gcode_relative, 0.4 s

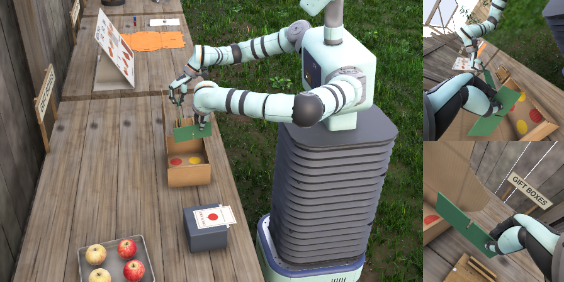R 585 -110 152, 0 19 -98, 100 1 0, 0, tips 13 34 104, 18 46 105, 4 45 105. L 536 170 218, 8 -7 -99, -4 100 -7, 0, tips 12 -31 104, 18 -42 105, 3 -42 105. Base. Camera 696 1411 1008, -13 -82 -56, -99 15 1

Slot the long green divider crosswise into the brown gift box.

T1 G91 G1 X-0.3 Y88.9 Z1.6
T2 G91 G1 X0.1 Y2.2 Z0.1 A3.9 B-3.5 C-2.2 S0.0
